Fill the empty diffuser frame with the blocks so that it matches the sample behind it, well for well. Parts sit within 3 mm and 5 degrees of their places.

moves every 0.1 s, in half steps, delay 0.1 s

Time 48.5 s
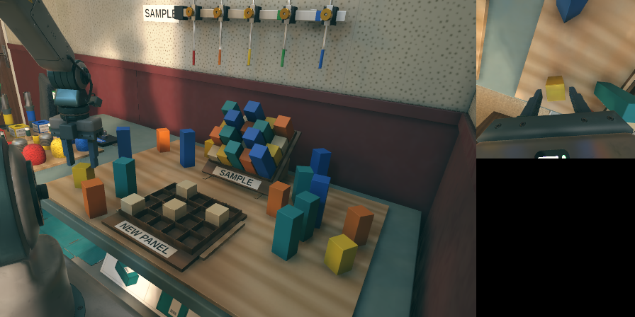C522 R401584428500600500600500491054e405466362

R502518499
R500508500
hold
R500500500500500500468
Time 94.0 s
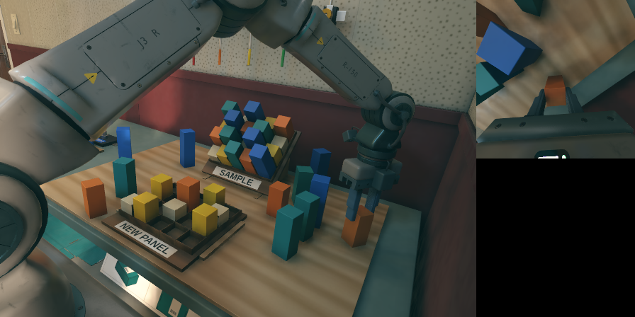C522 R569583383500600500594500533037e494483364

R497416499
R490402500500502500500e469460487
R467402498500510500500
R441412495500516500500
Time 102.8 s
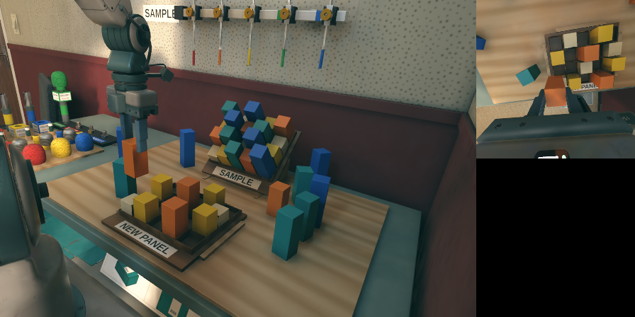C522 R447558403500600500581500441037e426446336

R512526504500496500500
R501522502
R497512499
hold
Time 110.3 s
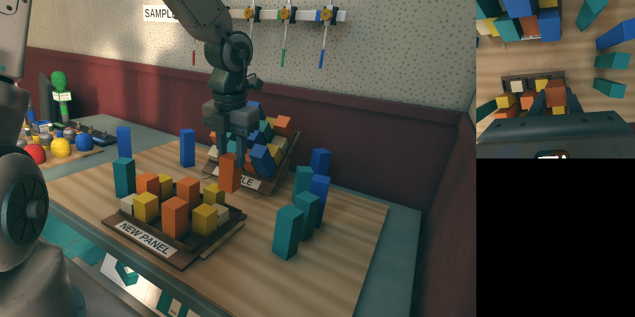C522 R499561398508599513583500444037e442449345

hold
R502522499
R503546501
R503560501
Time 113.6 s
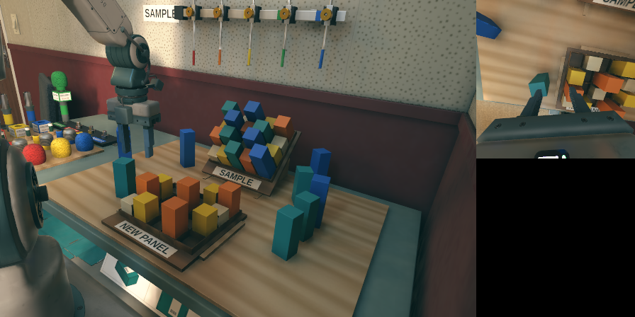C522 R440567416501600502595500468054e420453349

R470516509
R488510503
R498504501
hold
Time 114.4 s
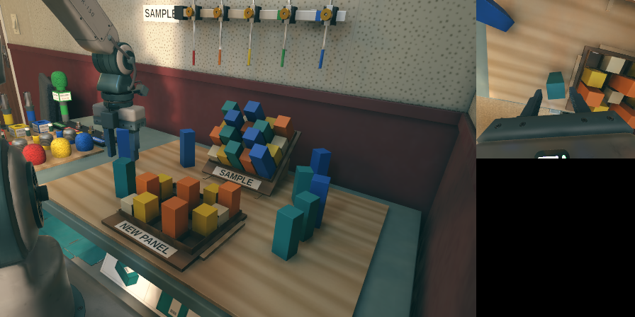C522 R432572418500600500596500472054e416456353

R499530503
R502520499
R500508500
hold
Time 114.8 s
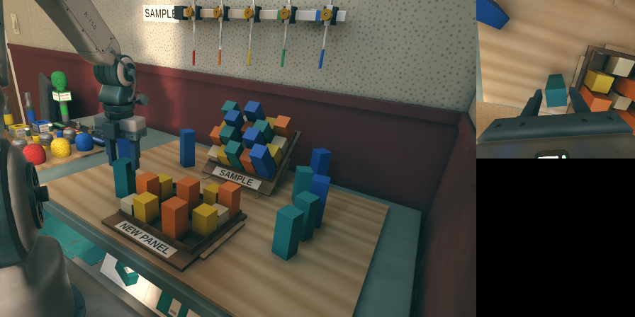C522 R432578419500600500596500472054e416458356

hold
R500500500500500500468
hold
hold
hold
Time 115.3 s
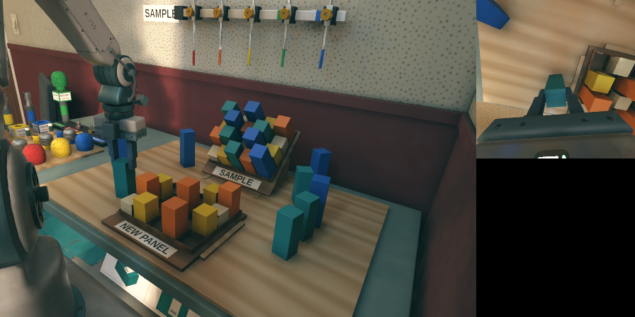C522 R432578419500600500596500472037e416458357

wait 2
R502478499
R502454499
R507426495
R514412488500504500500e514466447
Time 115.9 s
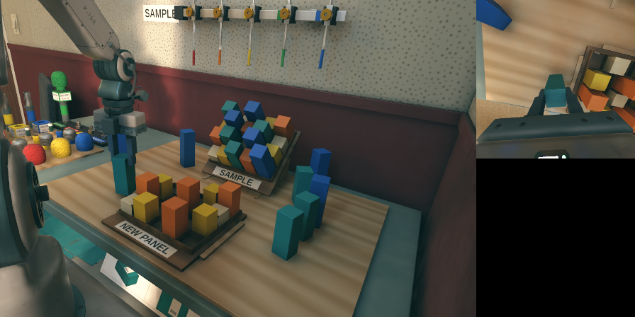C522 R432573419500600500596500472037e416456354

R529408478500510500500e523464441
R542416469500514500500e532466440
R558432458500518500500
R569448448498522501500
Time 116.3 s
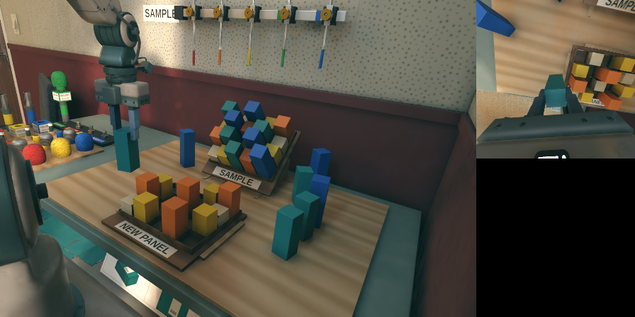C522 R438555415500600501594500466037e421449341

R575468444498524501500
R577486445500524500500
R565502453500520500500
R550512463500516500500
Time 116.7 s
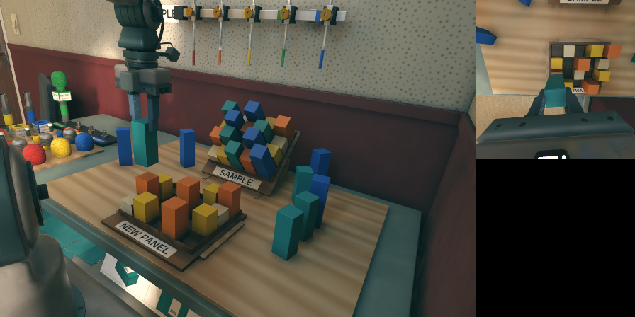C522 R453547404499600501587501451037e431444330

R530522480500510500500
R513526491
R502520499
R500512500
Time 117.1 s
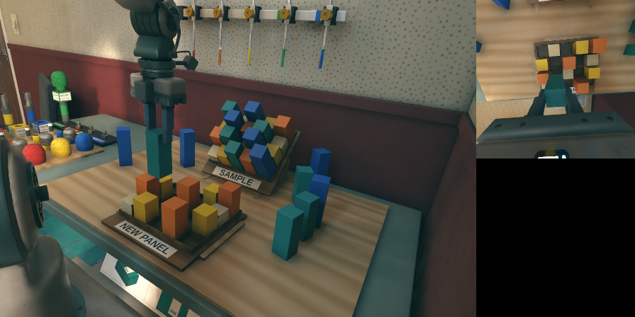C522 R460551398499600501583501444037e433444330

hold
hold
hold
R500526500
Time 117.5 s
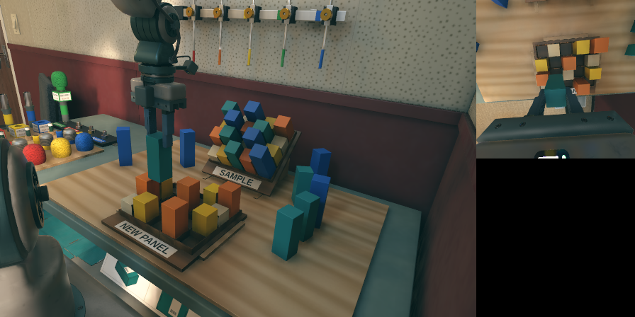C522 R460553398499600501583501445037e433444331

R499556498
R498576501e475522559
R500578500
R502564499
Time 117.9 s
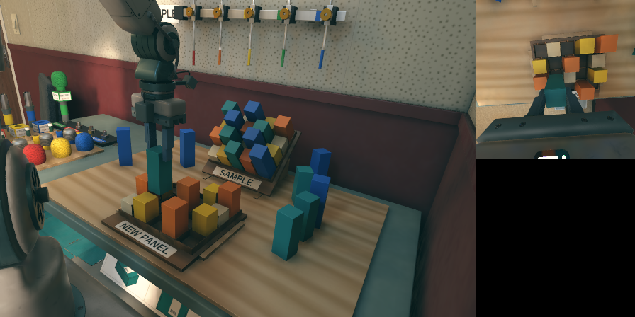C522 R460563398499600500583501445037e430447339

R502546499
R500532500
R500526500
R500516500
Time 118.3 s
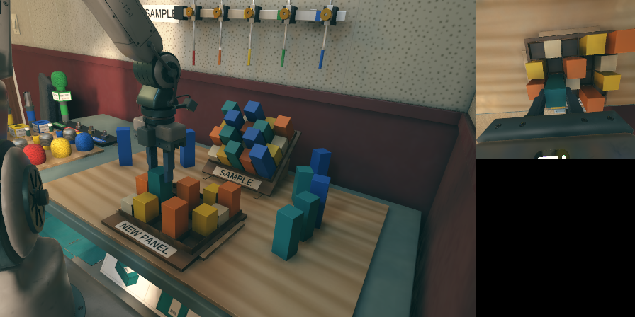C522 R460574398499600501583501444037e428451347

hold
hold
R500504500499502498517
hold
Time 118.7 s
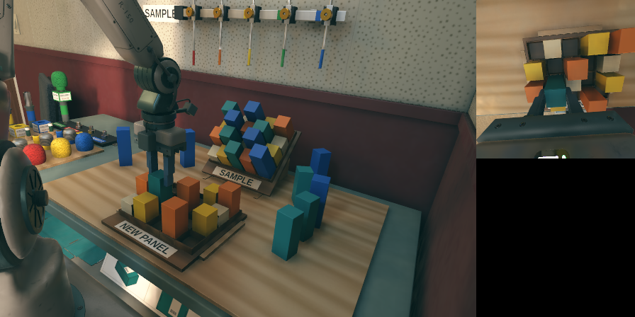C522 R460576398499600501583501444037e428451349

R497504502500500500500
R495508503
R497494502
R500472500
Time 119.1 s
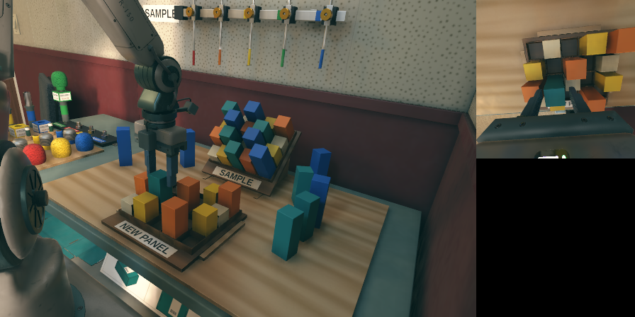C522 R461575398499600501583501444053e428451348

R521450498499502498500
R552442491500504500500
R583452487500508500500
R601468485500510500500
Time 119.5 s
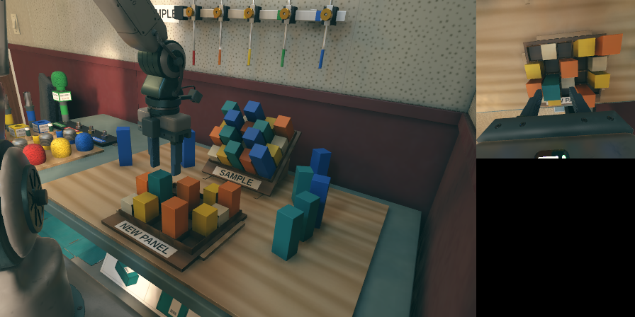C522 R465567398499600501582501443054e430448343

R607484483499510498500e527508522
R611494482499510498500e529514536
R612498484499510498500e537518540
R612502484500510500500e545522542
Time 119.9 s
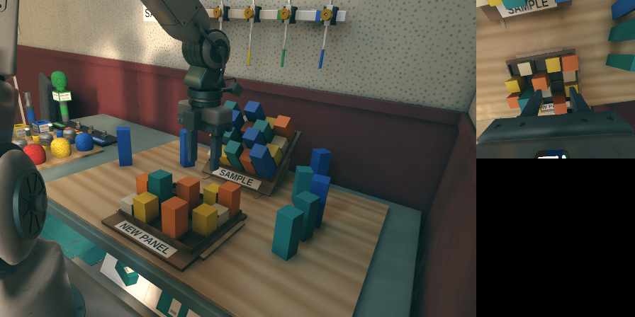C522 R487562394500600500578500437054e437449346

R611506482500510500500e549526544
R610508483499508498500
R611512485499508498500
R610514483500510500500
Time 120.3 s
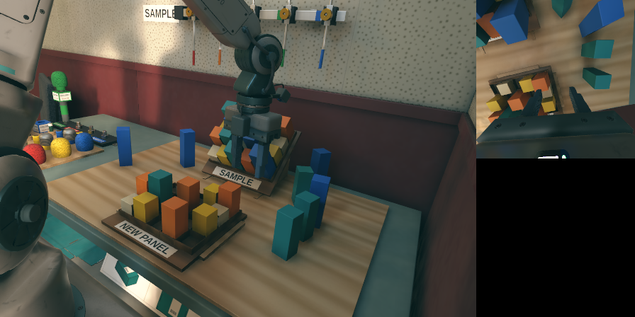C522 R511563391500600500573500432054e448454355

R607516483502510499500
R598518484501508497500
R579520487499506498500
R553522493500506500500e539532522
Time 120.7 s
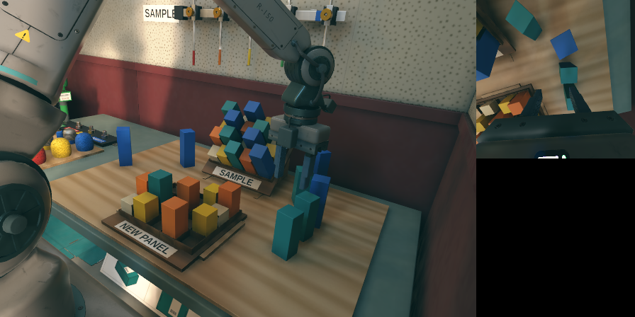C522 R533567387500600500569500427054e462462362

R531518496
R512510499
R503504501
hold
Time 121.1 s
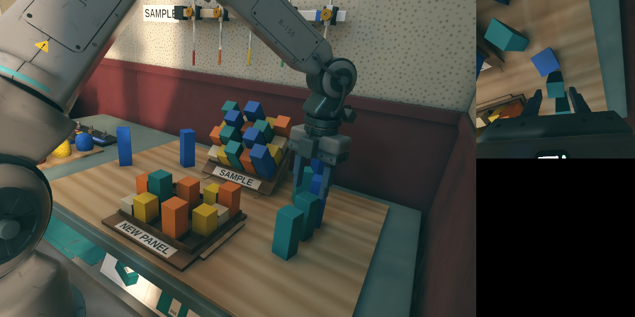C522 R541570386499600500567500425054e468467365

hold
hold
R499514498
R499526498500498500500
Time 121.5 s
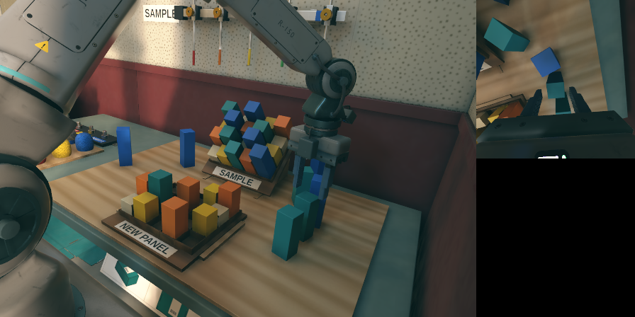C522 R541571386500600500567500426054e468467365

R500532500
R500526500
R500518500
hold
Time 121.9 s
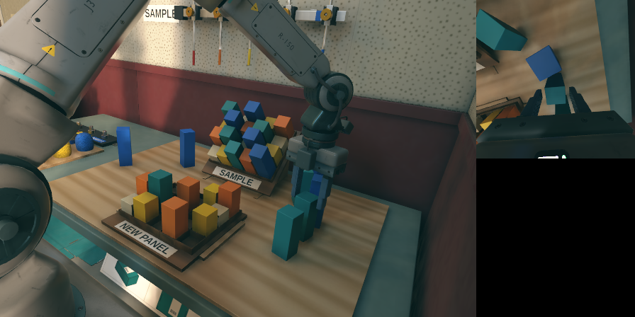C522 R541577386500600500567500426054e470469367

hold
R500500500500500500468
hold
hold
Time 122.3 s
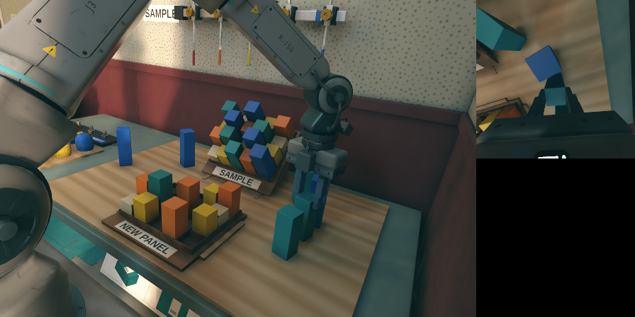C522 R541577386500600500567500426037e470469367

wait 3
R493478500
R482454502500498500500
R463434506500496500500
R442428508500494500500
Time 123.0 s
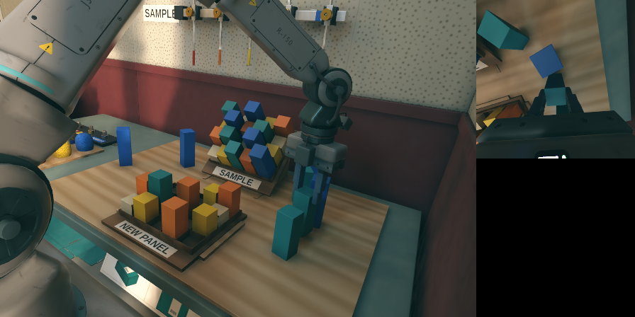C522 R539573387500600500568500426037e468467365

R426428512500492500500e430450461
R416434511500490500500e429452456
R410444513500488500500e435456450
R406450515500488500500
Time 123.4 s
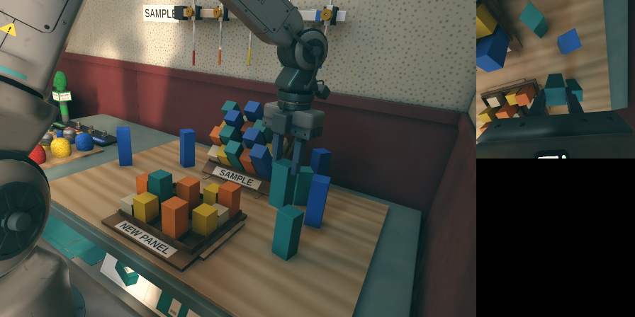C522 R525558389500600500572500431037e454456357

R404456515498488501500
R402460516498488501500
R402470516501488502500
R402478516501490502500
